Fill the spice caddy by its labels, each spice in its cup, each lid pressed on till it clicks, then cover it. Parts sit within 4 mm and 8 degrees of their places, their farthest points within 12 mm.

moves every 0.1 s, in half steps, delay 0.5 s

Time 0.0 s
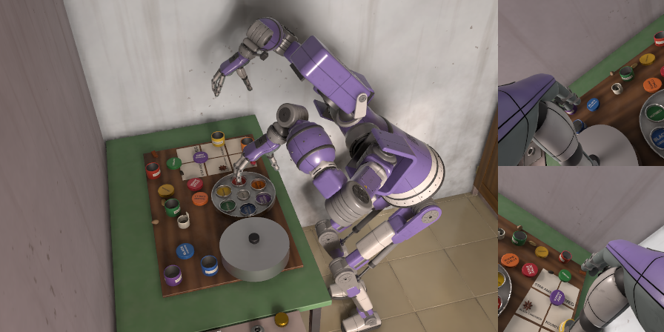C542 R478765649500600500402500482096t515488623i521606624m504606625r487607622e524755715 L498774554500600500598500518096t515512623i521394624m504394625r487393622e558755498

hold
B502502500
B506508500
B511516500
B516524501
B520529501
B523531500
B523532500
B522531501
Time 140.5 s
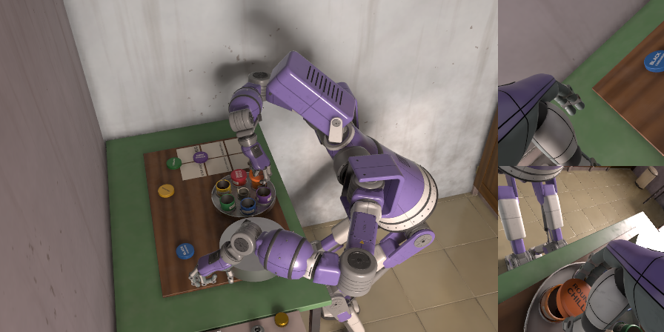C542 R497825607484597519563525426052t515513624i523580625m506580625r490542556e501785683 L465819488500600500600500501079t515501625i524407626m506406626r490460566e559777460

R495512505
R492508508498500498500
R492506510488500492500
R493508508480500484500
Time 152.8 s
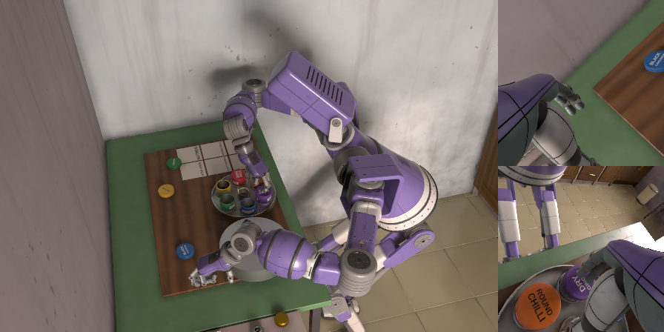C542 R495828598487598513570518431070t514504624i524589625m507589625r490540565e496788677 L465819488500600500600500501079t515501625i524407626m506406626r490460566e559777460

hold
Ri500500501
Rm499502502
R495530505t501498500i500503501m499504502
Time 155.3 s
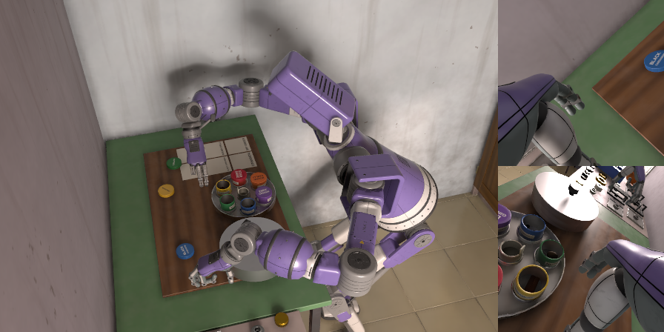C542 R444820604500600507511507401090t515494624i524599625m506599625r490540566e492784670 L465819488500600500600500501079t515501625i524407626m506406626r490460566e559777460

R436546506497526503500
R456540504497518503500
R474528502498510502500
R488514501
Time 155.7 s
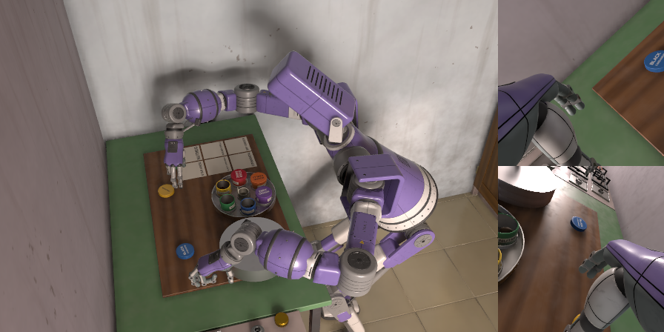C542 R422826606501600502481502402090t515494624i524599625m506599625r490540566e488786662 L465819488500600500600500501079t515501625i524407626m506406626r490460566e559777460

R496506499
hold
hold
R504512499t500503500i500497500m500497500e504500507
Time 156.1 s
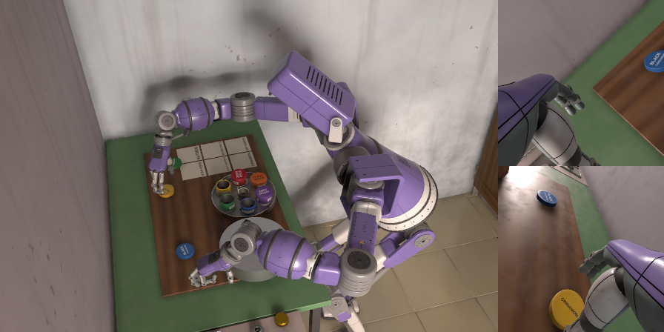C542 R412833608501600500468500405090t515494624i524599625m506599625r490540566e485789655 L465819488500600500600500501079t515501625i524407626m506406626r490460566e559777460

R506526499t500508500i500492500m500491500
R506532499t500511500i500488500m500488500
R503530497t500511500i500489500m500488500
R502522498500500502500t500511500i500489500m500488500
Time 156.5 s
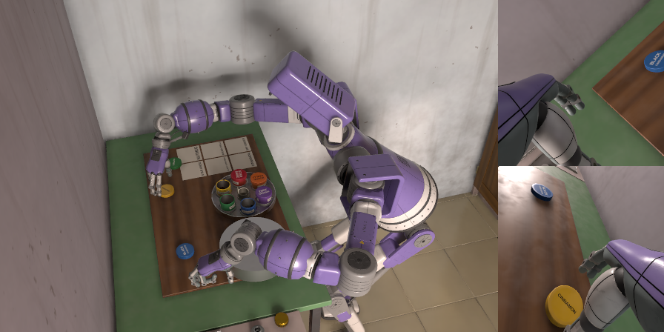C542 R411835608500600500467500406090t515494624i524599625m506599625r490540566e485790655 L465819488500600500600500501079t515501625i524407626m506406626r490460566e559777460

R502512500t500511500i500488500m500488500
Rt500510500i500490500m500490500
Rt500498500i500500499m500499500
R500502500t500505499i500500499m500499499r500500499
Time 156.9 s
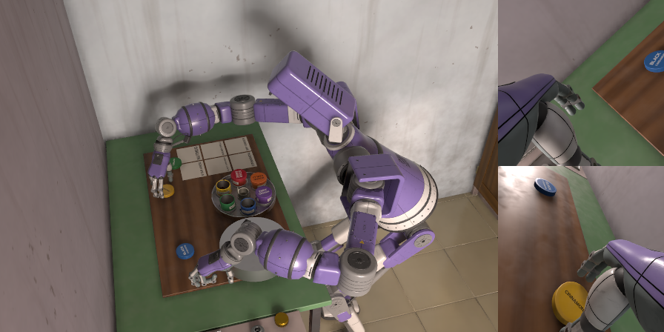C542 R412841607500600500467500406067t515505625i524587626m506587625r490540566e486792656 L465819488500600500600500501079t515501625i524407626m506406626r490460566e559777460

Rt501512499i499497500m500496499r500500497
Rt501516499i499494500m500494499
Rt501514499r500500497
R500500500t500515498i499491499m500491498r500500497
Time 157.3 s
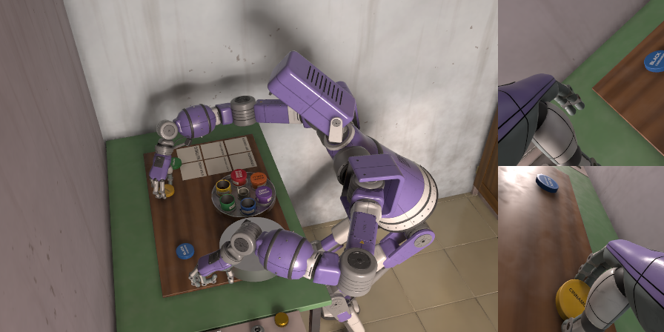C542 R413842607499600500467500406055t515509625i524579625m506579626r490540566e486793656 L465819488500600500600500501079t515501625i524407626m506406626r490460566e559777460

R502488500
R506472499r500500497
R520452498502500500500i500492499
R538442496505500497500r500501497
R564442492509500496500e520468551
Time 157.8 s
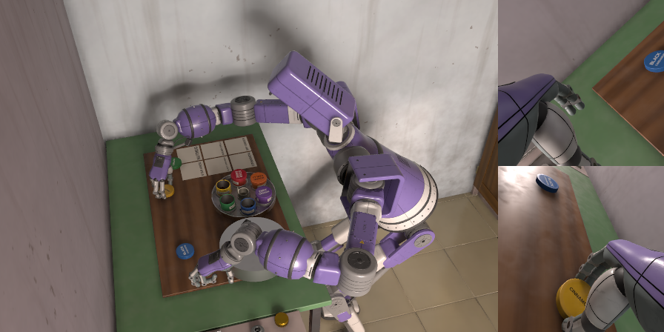C542 R413842607499600500467500406052t516512625i524580625m506580625r490540563e486793656 L465819488500600500600500501079t515501625i524407626m506406626r490460566e559777460

R583450488511500495500e528468559
R597466486513500495500t501515498r500501498e526474554
R606480487513500493500e527482547
R608492486513500493500
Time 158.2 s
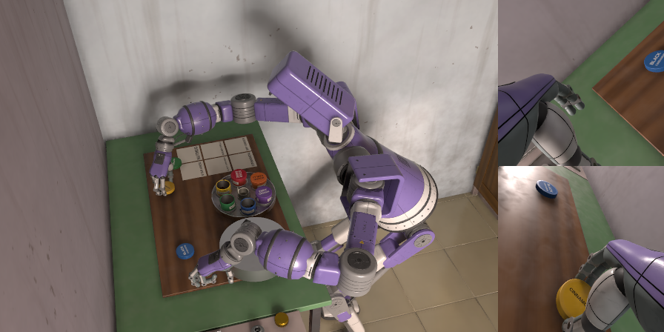C542 R417833607500600502467502406052t515512624i524578625m506579625r490541559e488789661 L465819488500600500600500501079t515501625i524407626m506406626r490460566e559777460

R608498486513500493500
R593502487513500493500
R581502488511500493500
R561500490507500496500
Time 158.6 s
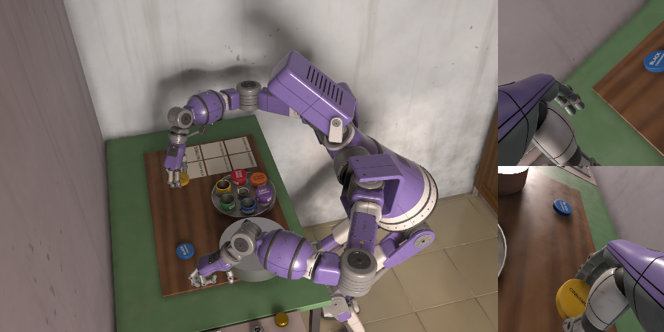C542 R434826605502599510467511406052t515512624i524578625m506579625r490542557e493784673 L465819488500600500600500501079t515501625i524407626m506406626r490460566e559777460

R538500496505500497500t502516499r500501500
R520500498
hold
hold
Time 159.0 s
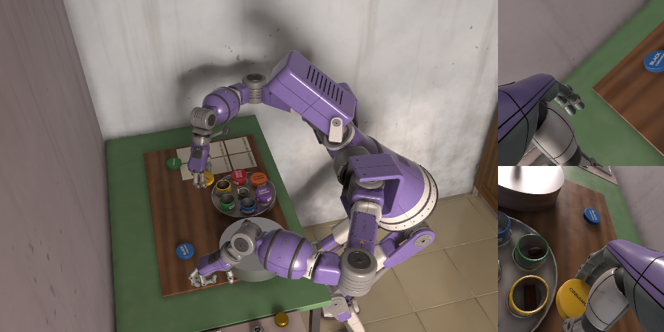C542 R457825602506598521468522408052t515512624i524578625m506579625r490542556e497782678 L465819488500600500600500501079t515501625i524407626m506406626r490460566e559777460

hold
R511512495e500498500
R521524493e503502503
R516524497
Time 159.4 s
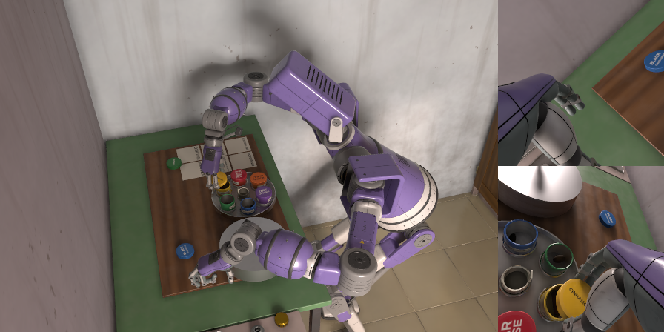C542 R463825601508597523468524408052t516511624i524578625m506579625r490543556e497782679 L465819488500600500600500501079t515501625i524407626m506406626r490460566e559777460

R506518499
R501512506
R504508509498500500500
R505508511487500505500
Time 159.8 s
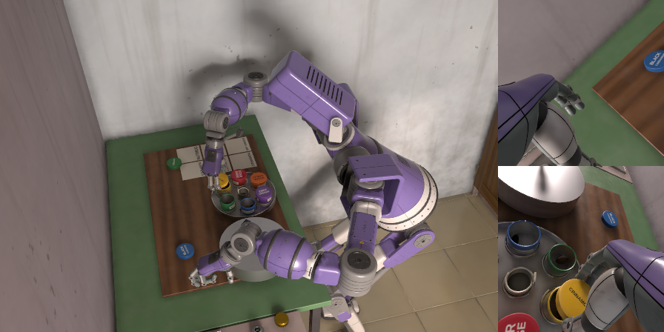C542 R465827601508597523468524408052t516511625i524578625m506579625r490543556e498782679 L465819488500600500600500501079t515501625i524407626m506406626r490460566e559777460

R502510510475500508500
R502510508470500511500
R501508504472500510500
R500504502481500506500
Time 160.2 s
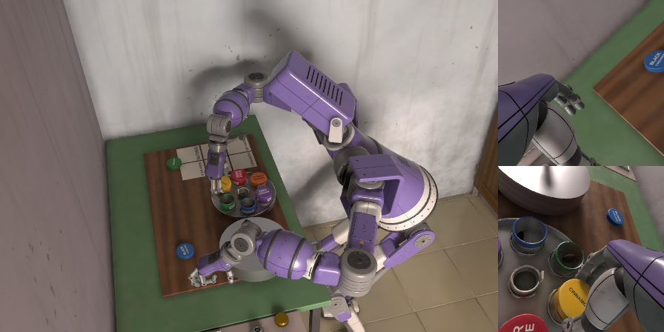C542 R466830601508597523468524408052t516511625i524578625m506579625r490543556e499783680 L465819488500600500600500501079t515501625i524407626m506406626r490460566e559777460

hold
hold
hold
R500502500t501512499i499494499m500494499
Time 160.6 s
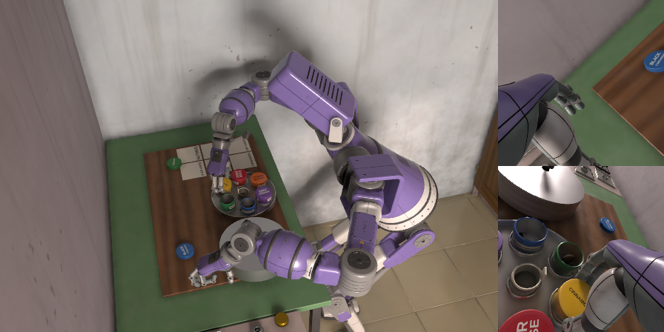C542 R466832602500600502467502406052t516512625i524578625m506579625r490543556e507787689 L465819488500600500600500501079t515501625i524407626m506406626r490460566e559777460

Rt500504500i500498500m500498500
Rt500499500i500501500m500501500
R500496500502500500500t500499500i500501500m500501500
R500484498506500499500t500499500i500502500m500502500
R501472496511500495500t500498500i500502500m500502500
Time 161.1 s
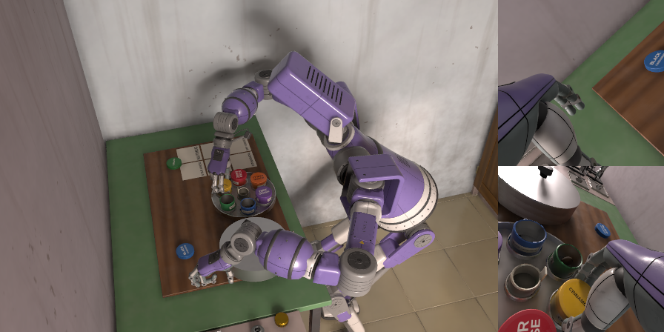C542 R466832602500600500467500406052t516511625i524578625m506579625r490543556e509787690 L465819488500600500600500501079t515501625i524407626m506406626r490460566e559777460

R503468503519500494500t500495500i500507500m500506500r500499501
R506468517523500493500t500494500i500508500m500508500r500499505
R512482534519500494500t500496500r500497506
R516498546513500495500r500498507
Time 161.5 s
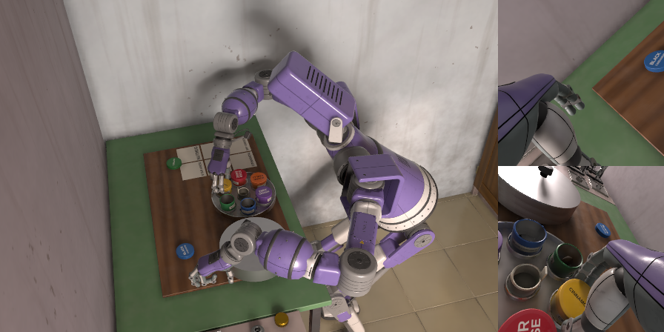C542 R466831602500600502467502406056t516509625i524580625m506580625r490543556e508787689 L465819488500600500600500501079t515501625i524407626m506406626r490460566e559777460

R512516536t499500500r500499505
R507526521e515500513
R504528509
R502530508i499501500r500500501
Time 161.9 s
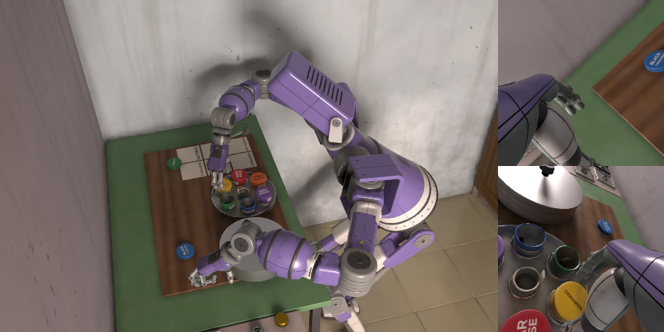C542 R467825605504599514467515407068t516504625i524588625m507587625r490542559e505783687 L465819487500600500600500501079t515501625i524407626m506406626r490460566e559777460

R502534508
R502536510m500501501
Rm500502501
hold
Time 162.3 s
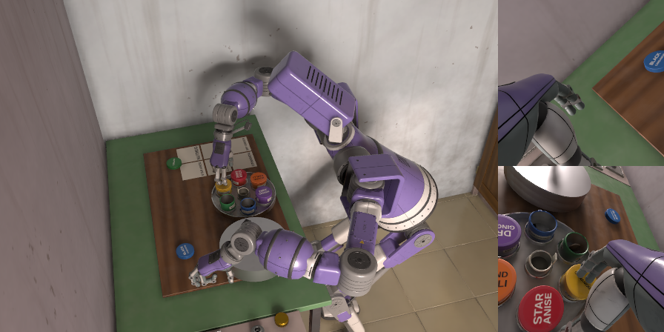C542 R469828611505598517467518407070t515504625i524589625m507589625r490540565e508783690 L465819487500600500600500501079t515501625i524407626m506406626r490460566e559777460

Ri499502501
Rm500502502
R501530506t500498500i499505501m500505502
R500516502t500492500i499511501m500512502
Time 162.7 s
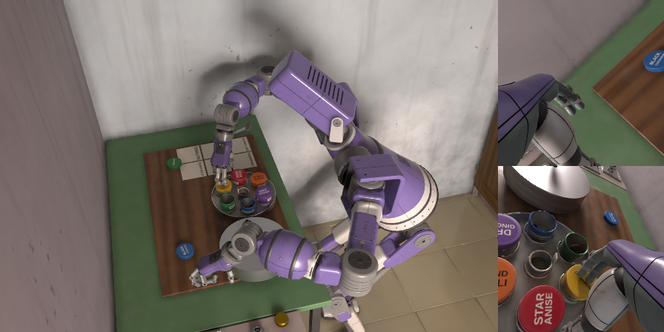C542 R469829611504599514467514407070t515504625i524589625m506589624r490540566e510784692 L465819487500600500600500501079t515501625i524407626m506406626r490460566e559777460

R500500498t500491500i498513500m500516501
R497484497i499516498m500516500
R494468499i500507498m500515499
R471462517502502500500i501498500m500503499
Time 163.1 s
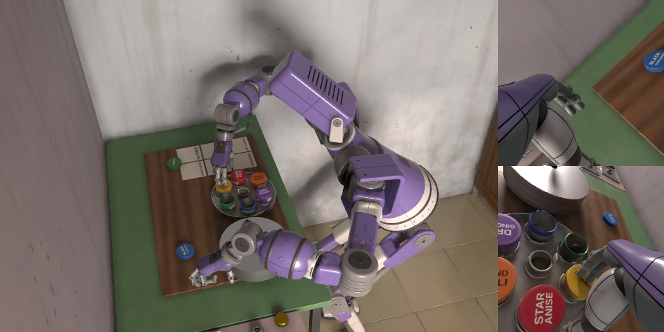C542 R469829611504599513467514406070t515503625i524589625m506589625r490540566e510784692 L465819488500600500600500501079t515501625i524407626m506406626r490460566e559777460

R444468535496502501500i501495501m500495500
R419478551492504502500m500494500
R409488559493504504500m500495500
R403494563493504504500m500498500e495498495
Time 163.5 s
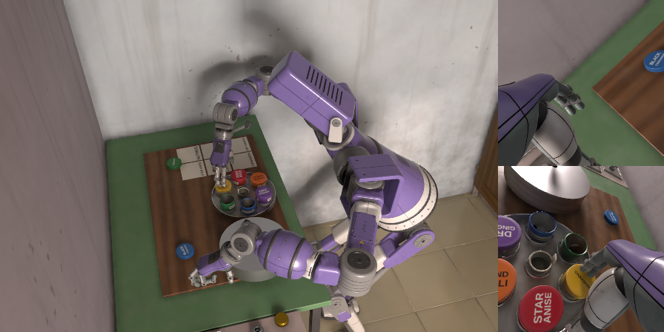C542 R468824612506598517467518407096t515494625i523604625m506606625r490540566e508782690 L465819487500600500600500501079t515501625i524407626m506406626r490460566e559777460

R405498560493504504500
R403504563491506506500
R405516562491506506500
R409528559493504506500
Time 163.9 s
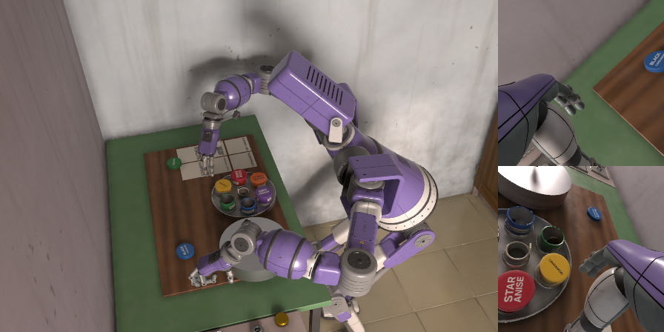C542 R451820622505599512465513407090t515494625i524600626m506600625r490540566e508782690 L465819488500600500600500501079t515501625i524407626m506406626r490460566e559777460

R414540554495504503500
R426550545495504503500
R444552535495504505500
R464546524
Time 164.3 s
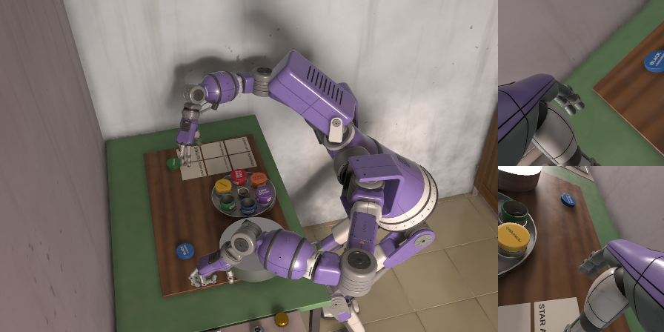C542 R433821634503600505461506408090t515494625i524600626m506600625r490540566e504783686 L465819488500600500600500501079t515501625i524407626m506406626r490460566e559777460

R479534515
R489518505
hold
R500500500500500500500
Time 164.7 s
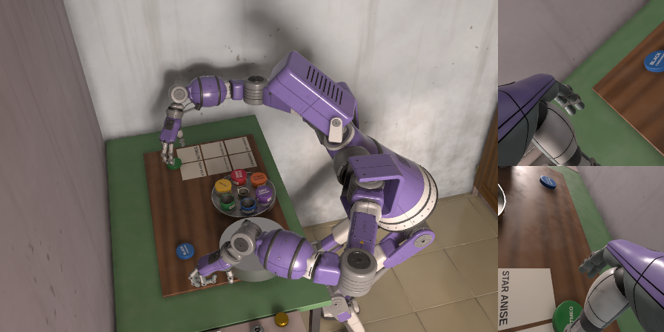C542 R418830643501600500459501409090t515494625i524600626m506600625r490540566e496787677 L465819488500600500600500501079t515501625i524407626m506406626r490460566e559777460

hold
hold
R502514500t500502500i500498500m500497500
R504526499t500507500i500492500m500492500
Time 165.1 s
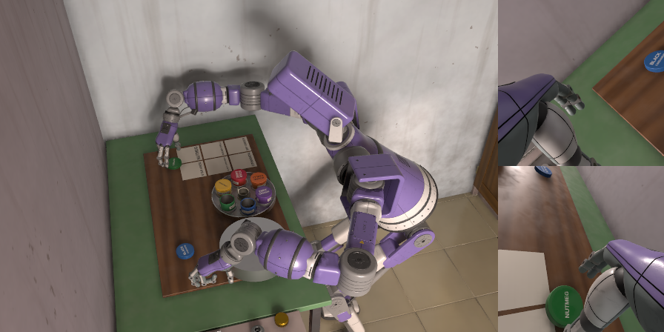C542 R415835645500600500459500409090t515494625i524600626m506600625r490540566e494789674 L465819488500600500600500501079t515501625i524407626m506406626r490460566e559777460

R506534499t500511500i500489500m500488500e506508507
R503530497t500510500i500490500m500488500
R502520498t500509500i500489500m500488500
R502512500t500510500i500489500m500488500
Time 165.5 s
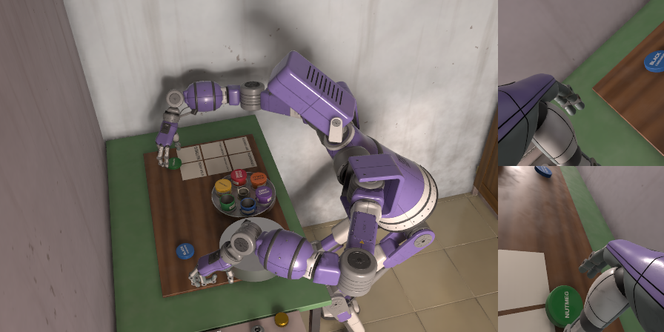C542 R415835645500600500459500409089t515495625i524599626m506599625r490540566e494789674 L465819488500600500600500501079t515501625i524407626m506406626r490460566e559777460

Rt500509500i500489500m500489500
Rt500498500i500495500m500499500
Rt500501499i500499499m500498499
Rt501508499i500498499m500496499r500500498
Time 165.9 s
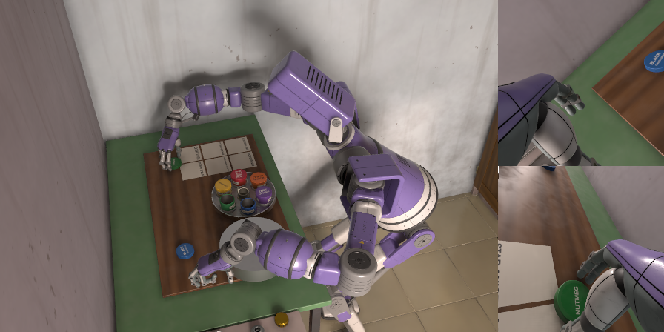C542 R416842645500600500459500409062t515507625i524585626m506584625r490540566e495791674 L465819488500600500600500501079t515501625i524407626m506406626r490460566e559777460

Rt501515499i499495499m500494499r500500497
Ri499494500m500493499
R500500500t501515498i499491499m500491498r500500497
R502490498m500490498r500500497
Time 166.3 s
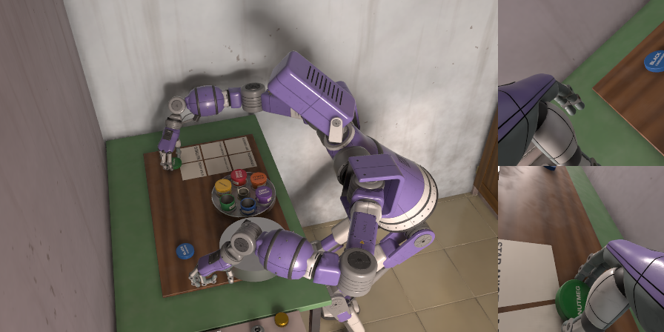C542 R416842645500600500459500409055t515509624i524579625m506579625r490540566e495791675 L465819487500600500600500501079t515501625i524407626m506406626r490460566e559777460

R505476493
R514460480502500500500t500515499m500492499r500501497
R525450466504500499500
R540448450505500497500
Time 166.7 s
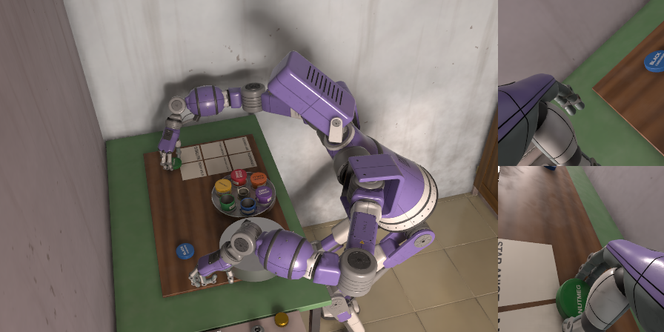C542 R416842645500600500459500409052t515512624i524579625m506578625r490540562e495791675 L465819488500600500600500501079t515501625i524407626m506406626r490460566e559777460

R552456437505500497500r500501498
R560464427507500496500
R563474423507500496500e509480512
R563482423507500496500r500501498
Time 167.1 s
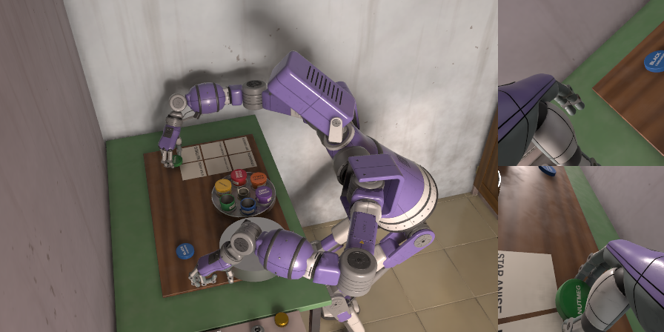C542 R419835641500600502459502409052t515511624i524578625m506578625r490541559e497788678 L465819488500600500600500501079t515501625i524407626m506406626r490460566e559777460

R564488420507500494500
R562494421507500494500
R564498420507500494500
R566500420507500496500e483492479
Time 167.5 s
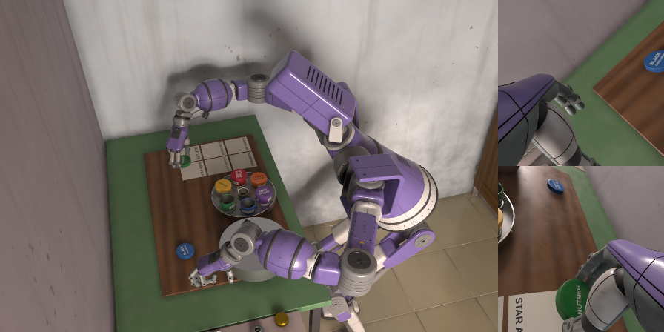C542 R431827627502600507459508409052t515511624i524578625m506578626r490542557e500785682 L465819488500600500600500501079t515501625i524407626m506406626r490460566e559777460

R563500423507500496500e480488476
R564500420507500496500e474488465
R563500423507500494500e473492461
R556500430505500495500e472492455
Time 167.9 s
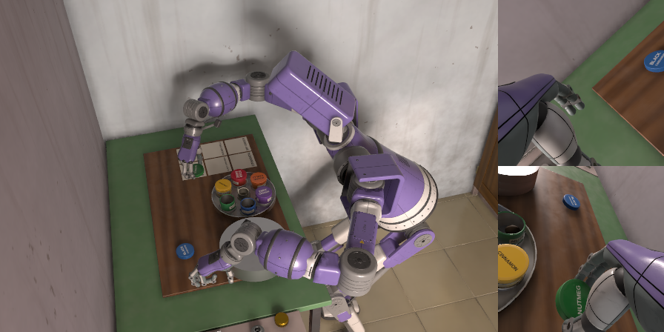C542 R445825610505599513459514410052t515511624i524578625m506578626r490543555e499783680 L465819488500600500600500501079t515501625i524407626m506406626r490460566e559777460

R546500441505500497500
R535500455
R524500472502500498500
R511502487
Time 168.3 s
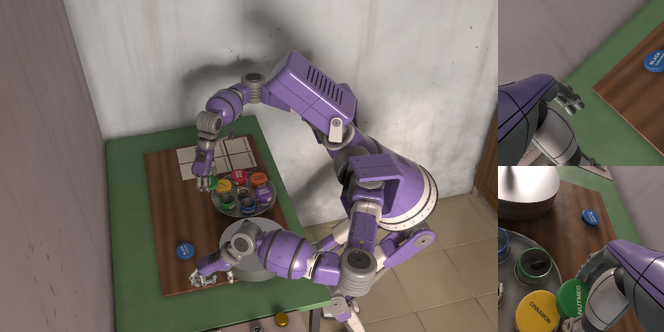C542 R458825593508598519459520411052t515511624i524578625m506578626r490543555e494781673 L465819488500600500600500501079t515501625i524407626m506406626r490460566e559777460

R503500495
hold
hold
R509512496
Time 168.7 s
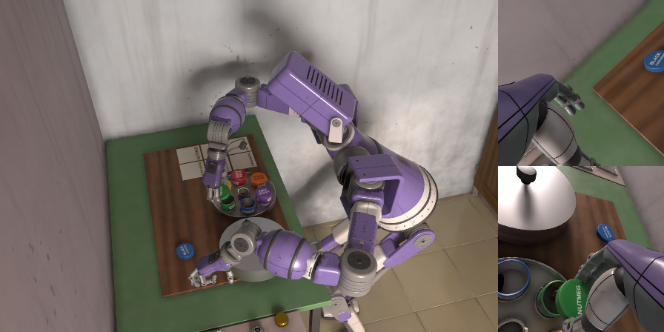C542 R466825584510597522460524412052t515511624i524578625m506578626r490543555e490780667 L465819488500600500600500501079t515501625i524407626m506406626r490460566e559777460

R517522492
R515524495
R506518499
R503512505
R504508509498500502500
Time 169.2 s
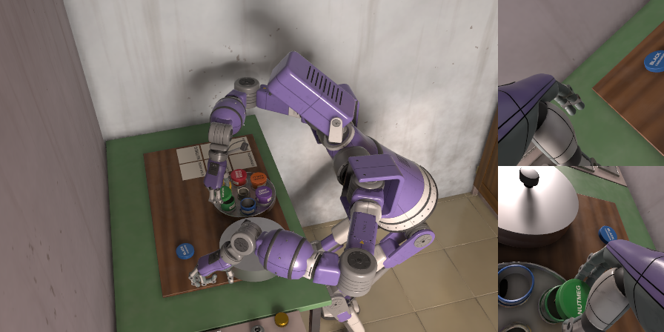C542 R467825583510597522460524412052t515511624i524578625m506578626r490543555e489780666 L465819488500600500600500501079t515501625i524407626m506406626r490460566e559777460

R505508511489500507500
R504510509478500511500
R502508508470500513500
R501508504472500512500
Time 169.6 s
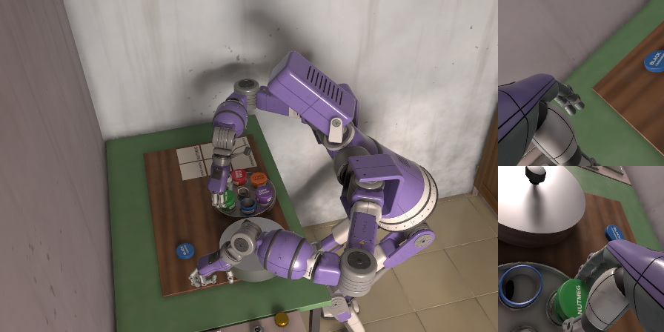C542 R469830582510597522460524412052t515511624i524578625m506578626r490543555e490782666 L465819488500600500600500501079t515501625i524407626m506406626r490460566e559777460

R500506502483500508500
hold
hold
hold
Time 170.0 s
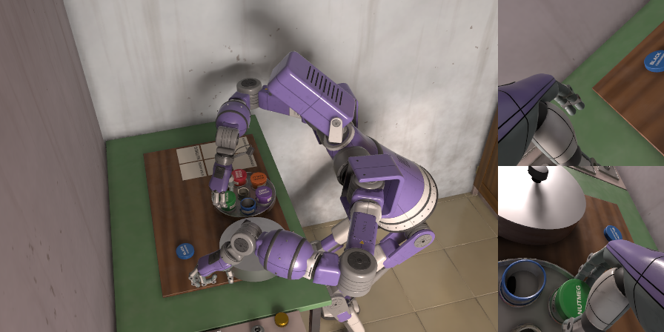C542 R470832584504599511459512410052t515511624i524578625m506578626r490543555e495786675 L465819488500600500600500501079t515501625i524407626m506406626r490460566e559777460

Rt500512499i499494499m500494498
Rt500504500i500498500m500498500
Rt500499500i500501500m500501500
R500498498t500499500i500502500m500501500
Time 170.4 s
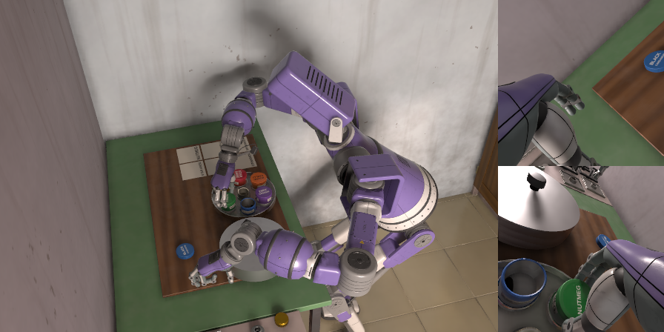C542 R470833584500600501458500409052t515511624i524578625m506578626r490543555e497788678 L465819487500600500600500501079t515501625i524407626m506406626r490460566e559777460

R501486496503500497500t500499500i500502500m500502500
R502472498511500495500t500498500i500502500m500502500
R503466505519500492500t500495500i500506500m500507500r500499502e480464476
R508468517522500489500t500494500i500509500m500510500r500499505
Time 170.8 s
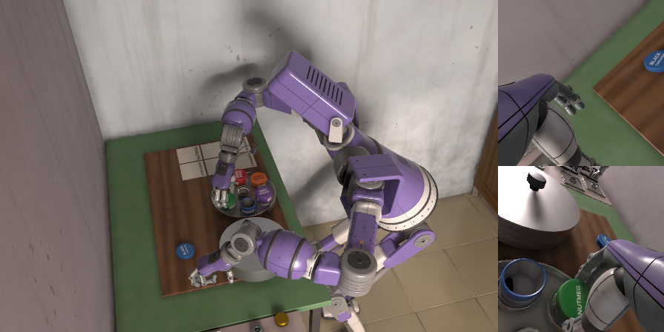C542 R470833584500600501458501409054t515509624i524578625m506578626r490543555e497788678 L465819488500600500600500501079t515501625i524407626m506406626r490460566e559777460

R516482533519500492500t500497500r500497506
R520500543511500495500m500503500r500498506
R514516536t500501500r500499505
R508524519r500500504
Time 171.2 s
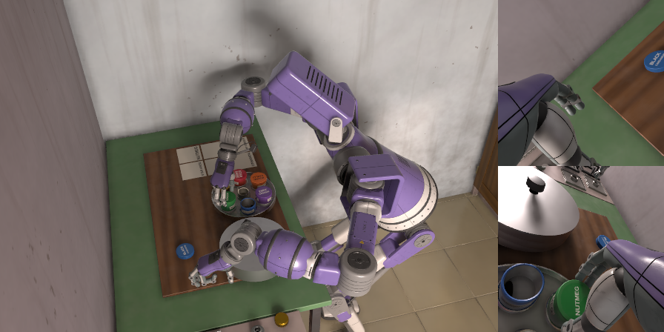C542 R471827585504599510459511410063t515505625i524584625m506584626r490542557e495784675 L465819487500600500600500501079t515501625i524407626m506406626r490460566e559777460

R504528507
R504528507
R504534507
R504536507m501501501
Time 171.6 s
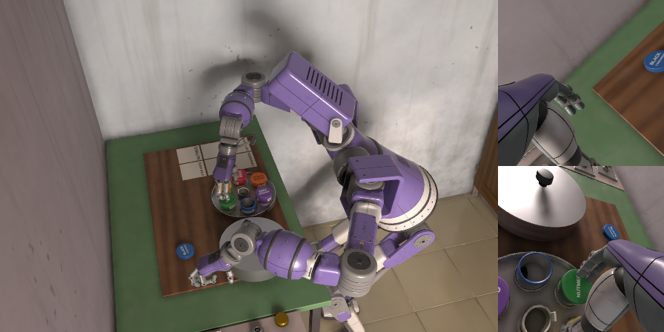C542 R474827592507598517459519411070t515504624i524589625m506589626r490540563e497781678 L465819488500600500600500501079t515501625i524407626m506406626r490460566e559778460

Rm501502501
Ri500502501
Rm501503501
R504532507i500503501
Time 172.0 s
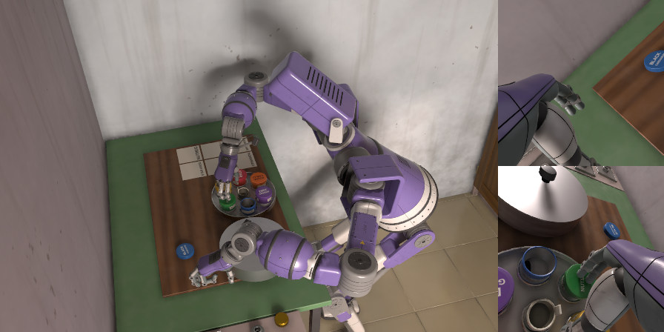C542 R474829592505599514459514410069t515504625i524588625m506588625r490540566e498783680 L465819488500600500600500501079t515501625i524407626m506406626r490460566e559778460

R504530507t500498500i500505501m501506501
R500516502t500492500i499511500m501512501
R500500498513498493500t500490500i499515500m501516501
R497484495i499515498m501517500
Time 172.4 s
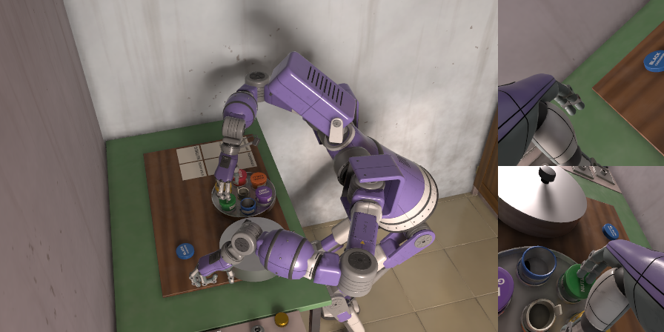C542 R474829592505599512459513410069t515504625i524588625m506588625r490540566e499783681 L465819488500600500600500501079t515501625i524407626m506406626r490460566e559778460

R496472491i500510498m501515500
R484464475502500500500i500499500m500502499
R469466454498500502500i501499500m499494500e469480454
R455478434495500503500i501495501m499493500e465484442
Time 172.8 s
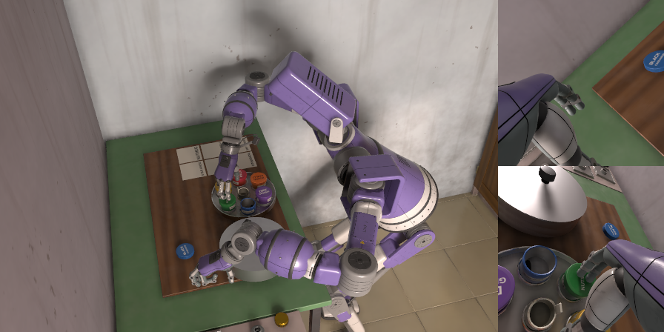C542 R474828593506599514459516410083t515497625i523596626m506594625r490540566e498783680 L465819488500600500600500501079t515501625i524407626m506406626r490460566e559778460

R445488420493500504500
R443494418493500504500i500498500m500498500
R443496418493500504500
R442498417491500504500
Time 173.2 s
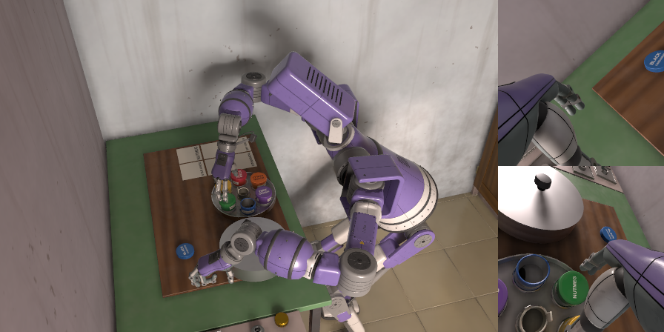C542 R471821587507598516460518410094t515494624i523603625m507604625r490540566e494779673 L465819488500600500600500501079t515501625i524407626m506406626r490460566e559777460

R442504415491500504500
R442512417491500506500
R443520418493500506500e487508421
R445530420491500506500
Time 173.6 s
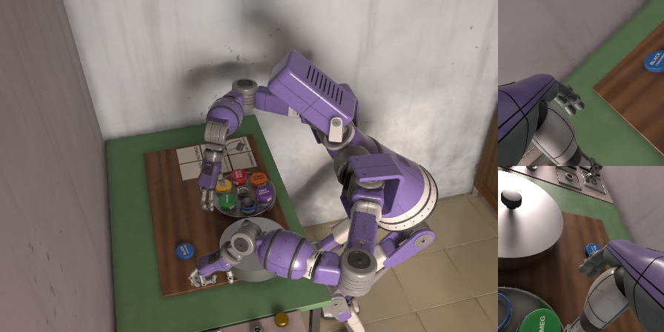C542 R459819570505599511459512409090t515494625i524599626m506600625r490540566e486779658 L465819488500600500600500501079t515501625i524407626m506406626r490460566e559777460

R449538425491502504500
R456546440493502504500
R465550453495500503500
R477542468
